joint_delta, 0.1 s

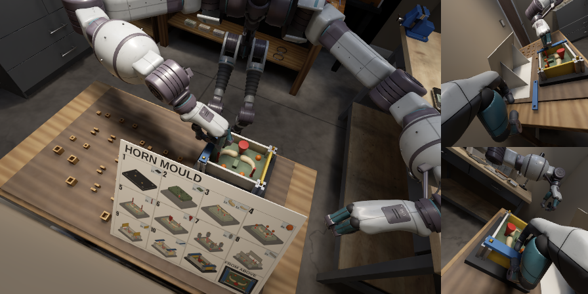R joints 126 49 -87 106 106 -53 -23, 722 -58 899, 1 10 -100, 26 96 10, 8, tips 25 37 133, 27 76 136, 9 56 79. L joints 121 40 -66 54 114 -83 -61, 930 301 956, 3 -13 -99, -26 96 -13, 8, tips 24 -38 133, 26 -79 135, 9 -54 93. Torso joints 279. Base. Camera 1135 -41 1494, -57 1 -82, -16 98 13

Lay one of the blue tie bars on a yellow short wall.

R498500500500499501499499t500499500m500500500 L500500500499500500500500t500501500i500500500m500500500 B500500500
